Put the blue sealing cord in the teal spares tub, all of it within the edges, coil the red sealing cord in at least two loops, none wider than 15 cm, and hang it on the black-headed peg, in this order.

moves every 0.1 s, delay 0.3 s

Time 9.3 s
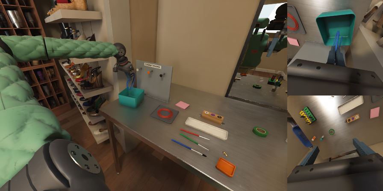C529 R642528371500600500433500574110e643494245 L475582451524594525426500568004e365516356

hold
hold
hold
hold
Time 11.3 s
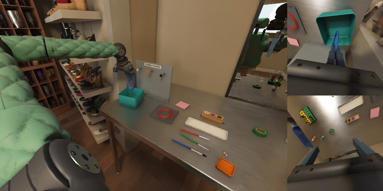C529 R642528371500600500433500574110e643494245 L475582451524594525426500568004e365516356

hold
hold
hold
hold
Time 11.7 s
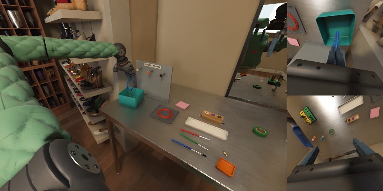C529 R642528371500600500433500574110e643494245 L475582451524594525426500568004e365516356

hold
hold
hold
hold
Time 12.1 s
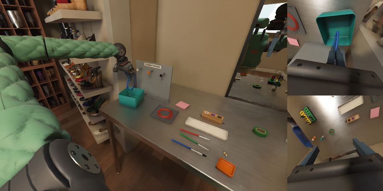C529 R642528371500600500433500574110e643494245 L475582451524594525426500568004e365516356

hold
hold
hold
hold
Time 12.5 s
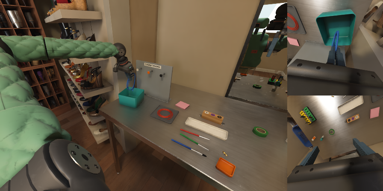C529 R642528371500600500433500574110e643494245 L475582451524594525426500568004e365516356

hold
hold
hold
hold
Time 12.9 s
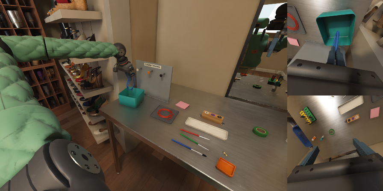C529 R642528371500600500433500574110e643494245 L475582451524594525426500568004e365516356

hold
hold
hold
hold
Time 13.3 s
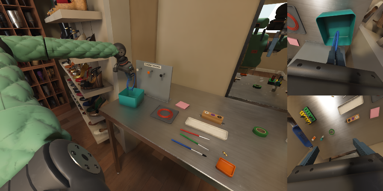C529 R642528371500600500433500574110e643494245 L475582451524594525426500568004e365516356

hold
hold
hold
hold
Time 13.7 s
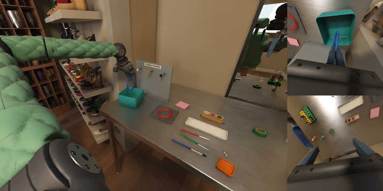C529 R642528371500600500433500574110e643494245 L475582451524594525426500568004e365516356

hold
hold
L501503497
L501510496500499501500
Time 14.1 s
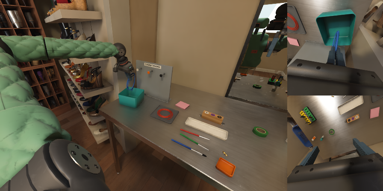C529 R642528371500600500433500574110e643494245 L475582451524594525426500568004e365516356

L501522495
L502531494
L503535493
L502537492
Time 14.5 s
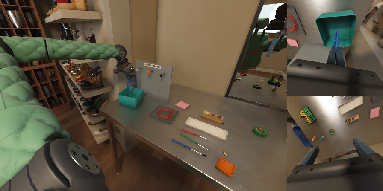C529 R642528371500600500433500574110e643494245 L476586450523594526426500567004e365517356

L500534494
L499532497
L496527501
L492523504
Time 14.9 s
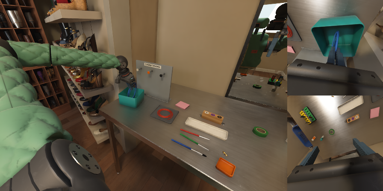C529 R642528371500600500433500574110e643494245 L477602448523594525426500567004e366519358

L490520506
L490516507
L492511505
L495506503500500500529
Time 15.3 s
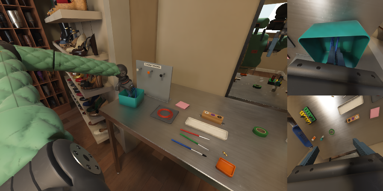C529 R642528371500600500433500574110e643494245 L474614449523594525426500567004e367522360

L498502501
hold
hold
hold
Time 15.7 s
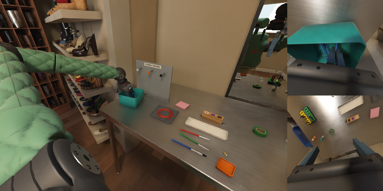C529 R642528371500600500433500574110e643494245 L472619452523594525426500567004e367524361

hold
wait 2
L500492498
L501484497500501500503
L502471496500504501500
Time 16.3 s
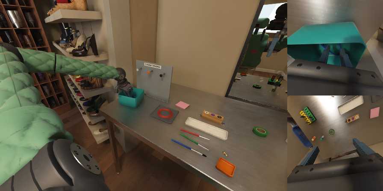C529 R642528371500600500433500574110e643494245 L472619452523594525426500567033e367524361

L504462495500507502500
L507455494499511504500
L510455491498514505500
L516464487498516506500
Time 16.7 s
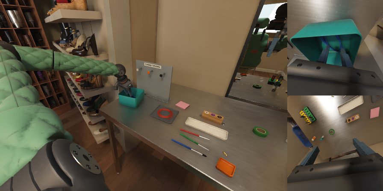C529 R642528371500600500433500574110e643494245 L472611451523594524428499570036e366522360

L523477482498516506503
L532491476497516506500
L536501474497515506504
L533506475498513505500
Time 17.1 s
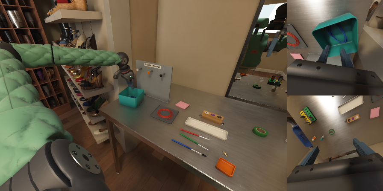C529 R642528371500600500433500574110e643494245 L478595447520596517445496583039e366522360

L527507479499511504500
L523505480499510503500
L522505481499509503503
R499498498 L524506480499509504500e536597525
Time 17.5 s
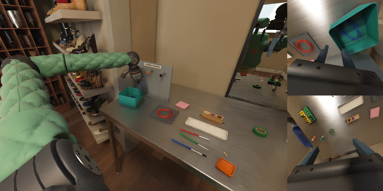C529 R642528371500600500432500574110e643494245 L492596437515598510464496593043e371538370

L526508480499510504500
L531508477498512504504
L536508473498514505500
L541509470498515506505
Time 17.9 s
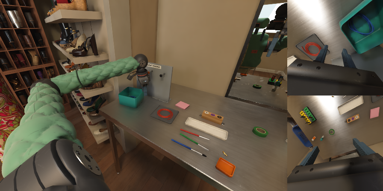C529 R642528371500600500433500574110e643494245 L502599430511599507477496597046e380566378

L540509471498515506500e551536518
R499498498 L533508474498513505500e540512516
L523504481499509503500e525498512
L512501489500505502500e516495508
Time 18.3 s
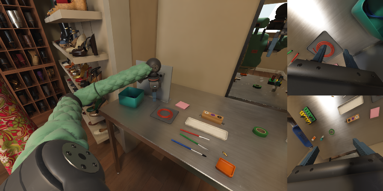C529 R642528371500600500433500574110e643494244 L518604419504600502498498600055e398590386

L504500495e510499504
L501499498
hold
hold
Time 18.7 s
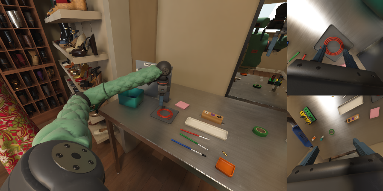C529 R641528371500600500433500574110e642493245 L526606412499600501510499600055e409591391

hold
hold
R500498498
hold
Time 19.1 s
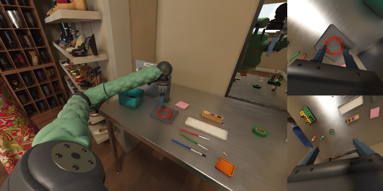C529 R642528371500600500433500574110e642493245 L527606412500600501510500600055e409590391

L499498499
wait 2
L502503501500498500496e504504501
L504510505500496500482e505500502
L507519510500492500500e505497503
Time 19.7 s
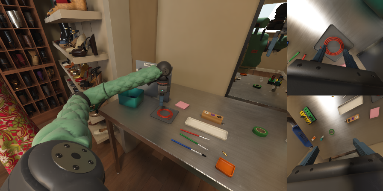C529 R642528371500600500433500574110e643493245 L526606413500600501510500600055e409590391

L510525514500488499494e508501503
L511527515500489499500e513509503
L510525513500492500500
L507520508500496500500
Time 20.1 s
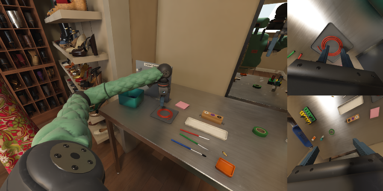C529 R642528371500600500433500574110e643493245 L528611415500600500503500600037e409589392

L504516504
L502511501
L501507500
L500504499
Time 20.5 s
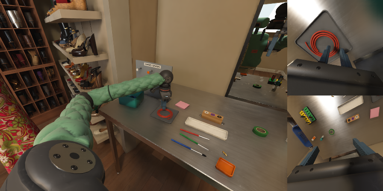C529 R642528371500600500433500574110e642493245 L532622421500600499491501600031e412592392

hold
L500499499
L500498499500500500469
hold
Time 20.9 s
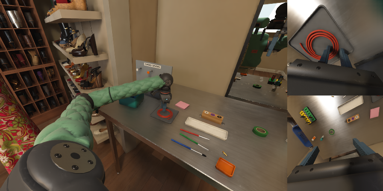C529 R642528371500600500433500574110e643493245 L533627422500600500491500600031e412593392

hold
hold
hold
hold
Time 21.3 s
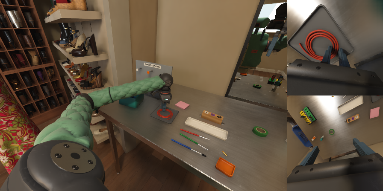C529 R642528371500600500433500574110e642493245 L533627422500600500491500600013e412593392

L499496497
L498492496
L496487493
L495481490501500500500
L494476487501502499500
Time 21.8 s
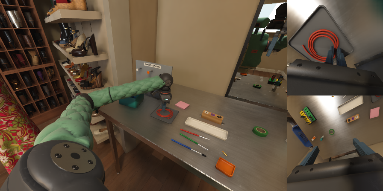C529 R642528371500600500433500574110e642493245 L533627421500600500491500600010e412593391

L494471485501505499500
L495465483502508500500
R500499498 L496461484502511500500
L498458487502513499500
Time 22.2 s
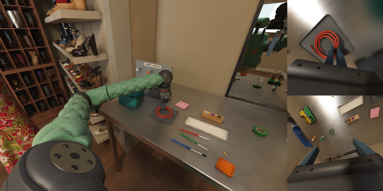C529 R642528371500600500433500574110e642493244 L531619417501600501493499600010e410590391

L500456491503513499500
L501457495503513500500e508484507
L500458500503513500500e505474507
L497458506503513499500e504472506
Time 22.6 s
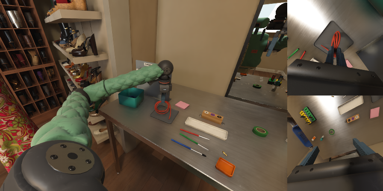C529 R642528371500600500433500574110e643493245 L529602412502600503510496599010e409586392

L496463511503513499500e503483504
L493466518503513499500e500485502
L491469524503514499500e498484501
L489471529504514499500e500489501
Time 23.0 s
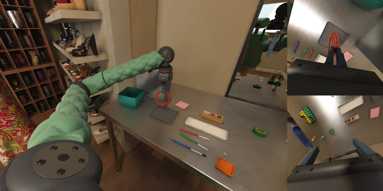C529 R642528371500600500433500574110e642493245 L529585413503600506528493596010e410575395

L489473531504513499500e504496502
R500498498 L488474532504512499500e504495502
L488476530504511499500
L491481522503509499500
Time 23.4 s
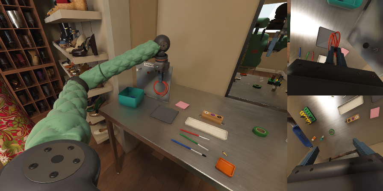C529 R642528371500600500433500574110e643494245 L525573424506599509547489588010e409569395

L494488513502506499500
L497494505
L499496501
hold
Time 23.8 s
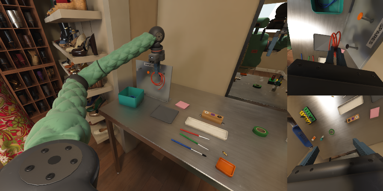C529 R642528371500600500433500574110e643493244 L521564436508599511559486580010e409566395

hold
hold
hold
L501498498
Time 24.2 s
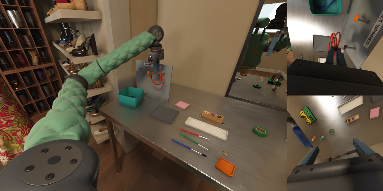C529 R642528371500600500433500574110e643493244 L520564437509599511560486579010e409566395

hold
L501498498501501500500
hold
hold
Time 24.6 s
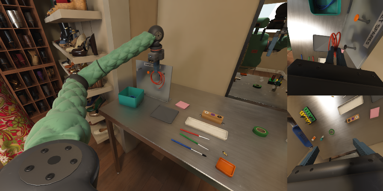C529 R642528371500600500433500574110e643493244 L520564437509599511560486579010e409566395

hold
hold
hold
hold
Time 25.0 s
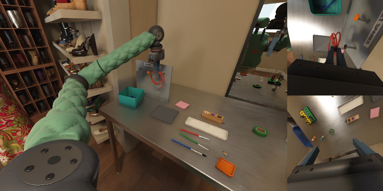C529 R642528371500600500433500574110e643493244 L520564437508599511560486578010e409566395

hold
hold
hold
hold
